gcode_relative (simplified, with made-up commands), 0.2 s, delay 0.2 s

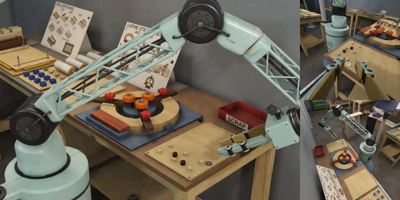R -432 -457 77, 74 41 -54, 49 -87 1, 39. Camera -1154 538 827, 67 -60 -43, -67 -74 -1

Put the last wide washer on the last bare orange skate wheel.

G4 P0
